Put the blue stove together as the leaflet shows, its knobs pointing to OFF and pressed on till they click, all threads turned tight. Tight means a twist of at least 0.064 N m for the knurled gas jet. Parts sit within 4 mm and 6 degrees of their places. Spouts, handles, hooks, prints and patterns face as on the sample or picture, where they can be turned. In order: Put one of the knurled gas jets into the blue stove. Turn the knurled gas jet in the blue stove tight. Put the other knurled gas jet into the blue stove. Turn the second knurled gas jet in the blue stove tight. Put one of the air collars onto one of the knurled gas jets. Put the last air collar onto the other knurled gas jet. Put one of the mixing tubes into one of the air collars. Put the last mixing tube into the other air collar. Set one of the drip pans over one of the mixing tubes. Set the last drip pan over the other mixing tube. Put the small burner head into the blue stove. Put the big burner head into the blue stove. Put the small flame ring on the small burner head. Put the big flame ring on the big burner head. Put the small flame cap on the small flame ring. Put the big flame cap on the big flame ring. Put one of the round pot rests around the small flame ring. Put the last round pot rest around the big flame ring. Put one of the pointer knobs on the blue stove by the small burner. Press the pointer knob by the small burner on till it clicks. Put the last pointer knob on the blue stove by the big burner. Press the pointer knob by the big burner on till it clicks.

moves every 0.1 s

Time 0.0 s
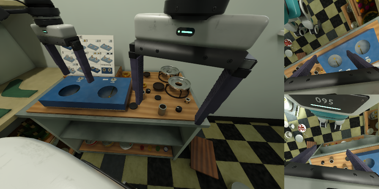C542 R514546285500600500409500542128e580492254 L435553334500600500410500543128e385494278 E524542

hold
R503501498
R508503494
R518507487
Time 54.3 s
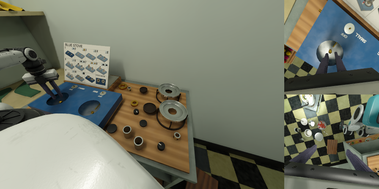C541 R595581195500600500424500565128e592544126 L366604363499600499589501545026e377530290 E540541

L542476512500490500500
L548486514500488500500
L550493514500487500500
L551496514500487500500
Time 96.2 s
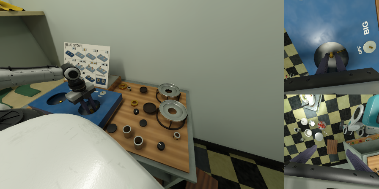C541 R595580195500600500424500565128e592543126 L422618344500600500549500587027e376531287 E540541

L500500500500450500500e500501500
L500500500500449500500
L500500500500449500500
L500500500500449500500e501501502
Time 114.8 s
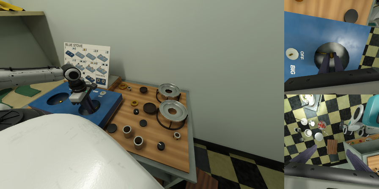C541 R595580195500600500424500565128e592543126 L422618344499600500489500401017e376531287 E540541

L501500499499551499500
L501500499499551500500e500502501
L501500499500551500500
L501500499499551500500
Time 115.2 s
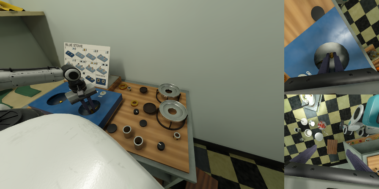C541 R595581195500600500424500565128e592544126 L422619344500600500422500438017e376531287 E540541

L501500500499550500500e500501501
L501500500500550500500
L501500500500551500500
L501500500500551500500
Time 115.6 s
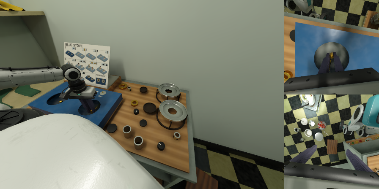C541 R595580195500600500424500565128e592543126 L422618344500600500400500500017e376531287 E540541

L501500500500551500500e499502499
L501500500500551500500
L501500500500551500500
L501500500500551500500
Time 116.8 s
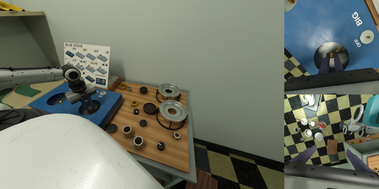C541 R595581195500600500424500565128e592544126 L422619344500600500577500563017e376531287 E540541

L501500499500550500500
L501500499500551500500e500500500
L501500499500551500500
L501500499500551500500
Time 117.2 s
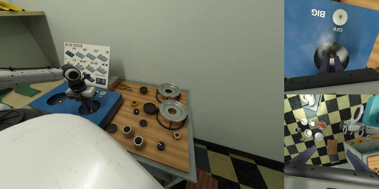C541 R595580195500600500424500565128e592543126 L422619344500600500600500500017e376530287 E540541

L501500499500547500510e500501500
L501500499500529500509
L501500499500510500500
hold
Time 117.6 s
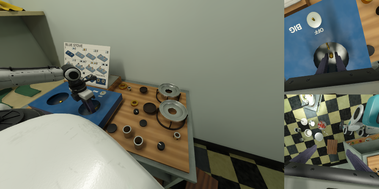C541 R595580195500600500424500565128e592543126 L422619343500600500585500448027e376530288 E540541

L500500500500497500500
L499500500500479500500
L499500501500461500500
L500500501500454500500e499502499
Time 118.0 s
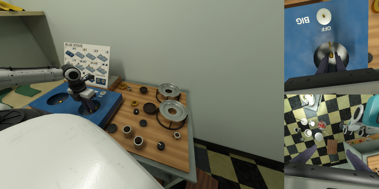C541 R595580195500600500424500565128e592543126 L422619343500600500597500476026e376530288 E540541

L501500500500452500500
L500500500500452500500
L500500500500452500500
L500500500500452500500e500502500
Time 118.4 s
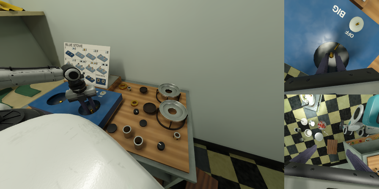C541 R595580195500600500424500565128e592544126 L422619344500600500592500539026e376530288 E540541

L500500500500452500500
L500500500500452500500
L500500500500453501500e500502501
L500500500500453501500
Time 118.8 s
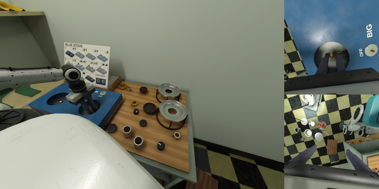C541 R595580195500600500424500565128e592544126 L422619344500600500533500594026e376531288 E540541

L500500500500452500500
L500500500500452500500
L500500500500456500500e500502500
L500500500500473500500
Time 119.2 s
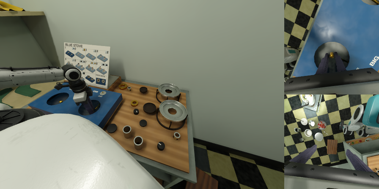C541 R595581195500600500424500565128e592544126 L422619344500600500470500596026e376531288 E540541

L500500500500491500500
hold
L500500500500500500474
hold
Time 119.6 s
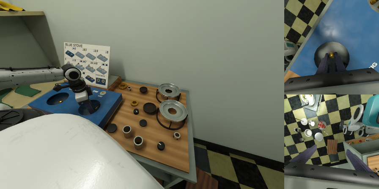C541 R595580195500600500424500565128e592543126 L422618344500600500455500589026e376531288 E540541

hold
hold
hold
hold
L500500499500520500500
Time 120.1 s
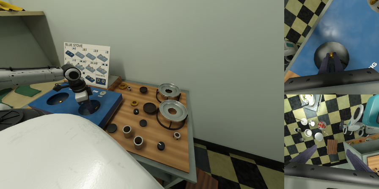C541 R595580195500600500424500565128e592543126 L422618344500600500459500591017e376531288 E540541

L500500499500541500500
L500500499500547500500e501501501
L500500499500548500500
L500500499500548500500
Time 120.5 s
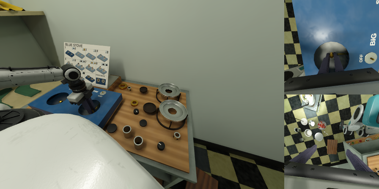C541 R595580195500600500424500565128e592543126 L422618344500600501530500595017e376530287 E540541

L500500500499548500500e500500501
L500500500499548500500
L500500500500548500500
L500500500500548500500e500501500
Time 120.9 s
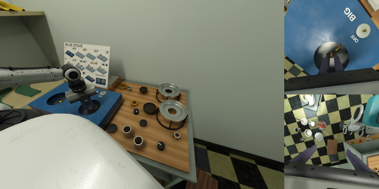C541 R595580195500600500424500565128e592543126 L422618343500600500586500550017e376530288 E540541

L500500500500547500500
L501500500500548500500
L501500500500548500500e499501499
L501500501500548500500
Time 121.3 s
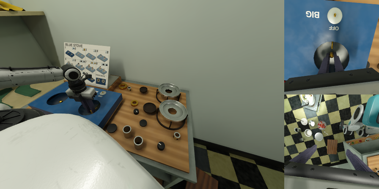C541 R595580195500600500424500565128e592544126 L422619343500600500598500480017e376530287 E540541

L501500501500545500510
L501500501500529500509
hold
hold
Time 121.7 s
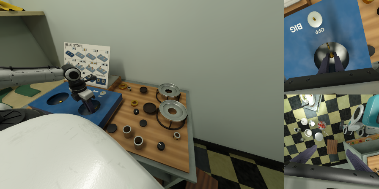C541 R595580195500600500424500565128e592543126 L422619344500600500586500449026e377530288 E540541

hold
L500500500
hold
hold
L500500500500500500474
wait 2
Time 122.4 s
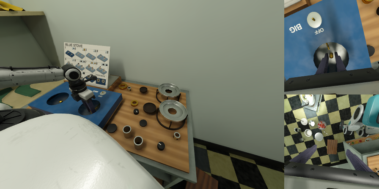C541 R595580195500600500424500565128e592543126 L422619344500600500586500448023e377530288 E540541

hold
hold
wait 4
L501500499500500499510
L501500499500500499509
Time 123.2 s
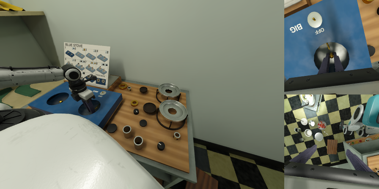C541 R595580195500600500424500565128e592543126 L422619344500600500586500448017e377530288 E540541

hold
hold
hold
hold
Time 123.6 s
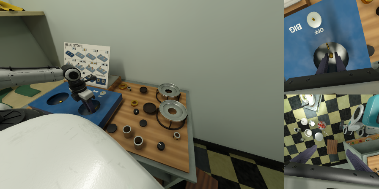C541 R595580195500600500424500565128e592543126 L422619343500600500586500448026e376530288 E540541

L500500500500499500474
hold
hold
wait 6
L501500500500501500510
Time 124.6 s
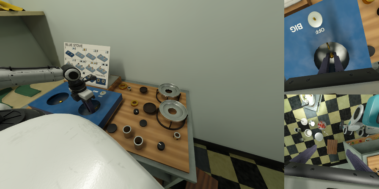C541 R595580195500600500424500565128e592543126 L422619344500600500586500449017e377530287 E540541

L501500500500501500509
hold
hold
L500500500500491500500
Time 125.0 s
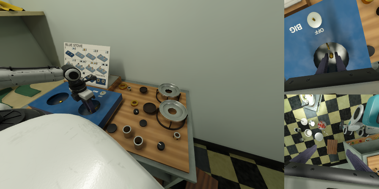C541 R595580195500600500424500565128e592543126 L422619344500600500586500448026e376530288 E540541

L500500500500476500500e499503499
L500500500500467500500
L500500500500465500500
L500500500500472500500
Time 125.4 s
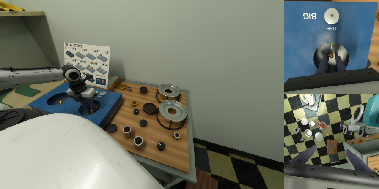C541 R595581195500600500424500565128e592544126 L422619344500600500600500490026e376531288 E540541

L500500500500487500500
L500500500500497500500
hold
L500500500500500500474
hold
